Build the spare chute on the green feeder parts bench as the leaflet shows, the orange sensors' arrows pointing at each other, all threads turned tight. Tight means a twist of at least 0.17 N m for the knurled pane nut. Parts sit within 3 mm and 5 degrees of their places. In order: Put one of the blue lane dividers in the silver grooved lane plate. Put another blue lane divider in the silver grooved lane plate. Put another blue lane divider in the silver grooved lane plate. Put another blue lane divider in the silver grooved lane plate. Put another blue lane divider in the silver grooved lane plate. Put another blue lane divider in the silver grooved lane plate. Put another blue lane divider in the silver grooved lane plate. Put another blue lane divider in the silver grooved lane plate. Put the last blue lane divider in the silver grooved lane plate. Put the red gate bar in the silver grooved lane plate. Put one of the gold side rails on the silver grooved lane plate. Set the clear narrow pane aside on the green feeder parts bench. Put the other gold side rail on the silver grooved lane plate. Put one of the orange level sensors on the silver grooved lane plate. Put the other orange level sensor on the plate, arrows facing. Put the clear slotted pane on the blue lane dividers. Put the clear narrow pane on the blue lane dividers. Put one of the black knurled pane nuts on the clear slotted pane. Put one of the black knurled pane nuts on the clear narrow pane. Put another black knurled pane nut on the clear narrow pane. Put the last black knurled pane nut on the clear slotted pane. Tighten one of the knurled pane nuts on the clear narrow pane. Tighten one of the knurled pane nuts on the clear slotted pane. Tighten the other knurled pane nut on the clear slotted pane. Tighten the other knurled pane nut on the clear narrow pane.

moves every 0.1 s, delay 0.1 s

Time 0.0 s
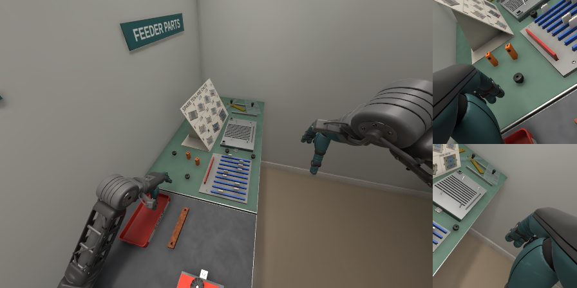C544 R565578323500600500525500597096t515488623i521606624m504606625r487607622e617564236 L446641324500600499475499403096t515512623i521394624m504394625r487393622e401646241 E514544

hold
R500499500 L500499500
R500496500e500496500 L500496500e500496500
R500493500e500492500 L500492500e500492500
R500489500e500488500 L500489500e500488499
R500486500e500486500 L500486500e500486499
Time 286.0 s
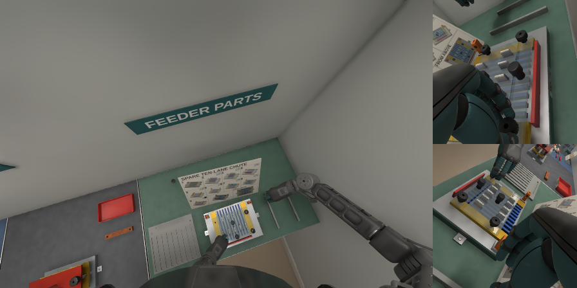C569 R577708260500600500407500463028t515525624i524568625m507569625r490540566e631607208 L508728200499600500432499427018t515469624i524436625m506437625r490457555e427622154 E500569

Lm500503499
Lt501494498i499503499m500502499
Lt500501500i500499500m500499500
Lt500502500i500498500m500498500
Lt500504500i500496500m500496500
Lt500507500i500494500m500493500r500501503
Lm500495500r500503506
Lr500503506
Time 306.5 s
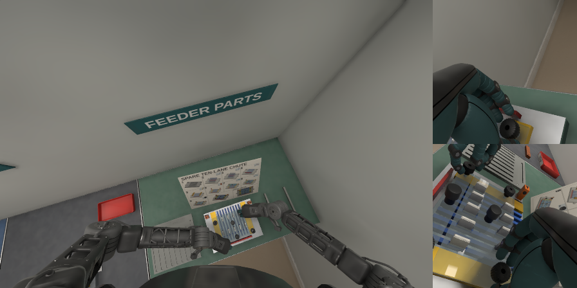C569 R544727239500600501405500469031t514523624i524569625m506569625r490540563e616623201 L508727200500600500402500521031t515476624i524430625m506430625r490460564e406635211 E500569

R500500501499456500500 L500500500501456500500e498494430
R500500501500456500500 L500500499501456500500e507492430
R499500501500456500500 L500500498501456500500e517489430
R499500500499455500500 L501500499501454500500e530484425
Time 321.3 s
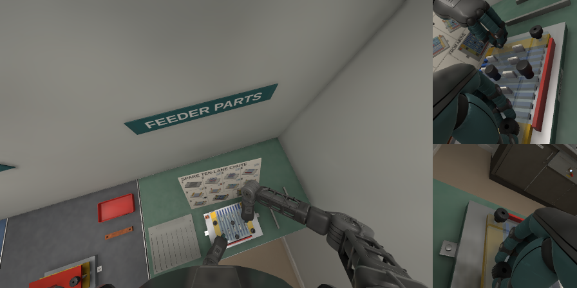C569 R544728239500600500476500403017t514531624i524563625m506563624r490540559e608628222 L508727200499600501432500427016t515470624i524438626m506439625r490460560e417628166 E500569

R500500500500544501500t503513496r500501498 L499500500499545500500t503483495
R500500500500543501500t503514496i499494498m500494498 L499500500499544501500e473515580
R500499500501543500500t502515496i499493498r500502499 L499500500499544501500r500499499e486510575
R500500499501543500500t502516495i499492497m500493497 L499500499499544500500e497507572
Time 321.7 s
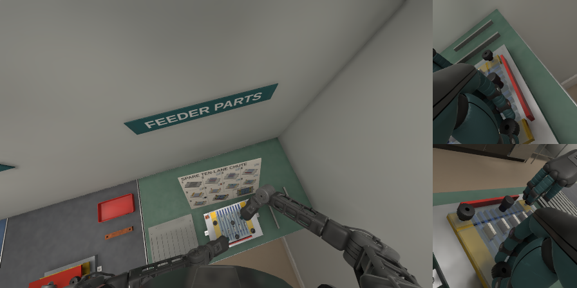C569 R544728239499600500423500436017t515532624i524563625m506563625r490542556e615624210 L508727200500600501402500482016t515470624i523438625m505439625r490459557e406634197 E500569

R500500500501544501500 L499500500499545501500e506504570
R500500500500546501500i498492498 L499500500499547501500t501483495r500499499e516502567
R500499500500548500500 L500500499499549501500
R499499500501550500500e492496449 L500500499499551501500e538497569
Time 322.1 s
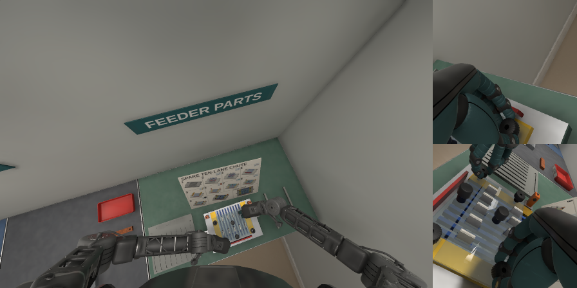C569 R544728239499600500400499497016t515532624i524563625m506563625r490543556e619620196 L508728200500600501411500546016t515469624i524438626m505439625r490457556e411635225 E500569

R497499501501551501500 L500500500499552501500
R497499501501552501500 L500500499499552501500
R498499501501551500500e428503419 L500500500499551501500
R500499500500537500500 L500499500499537501500
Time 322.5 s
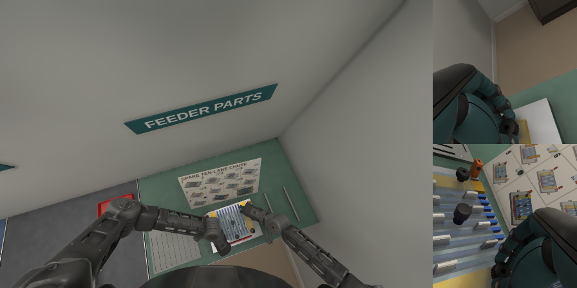C569 R544727239498600501424498564016t515531624i523562625m506562624r490543556e601621166 L508728200501600501465499594016t515470624i523439625m505439624r490457556e431633245 E500569

R500499500500517500500 L501499500500517501500
L501500500500504501500
hold
hold
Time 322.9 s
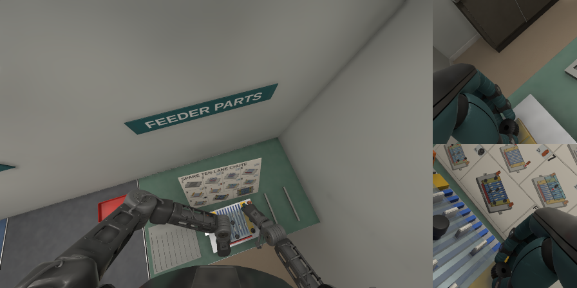C569 R540731239499600501441498581016t514532624i523562625m506563625r490543556e589625160 L505732200500600500488500599016t514470624i523439625m505439625r490457556e432637246 E500569

hold
hold
R500499501
Rt504516495
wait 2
R499499501500497500500t502511497i499495498m500496498 L501500500500497500500t502489497i499507498m500503499
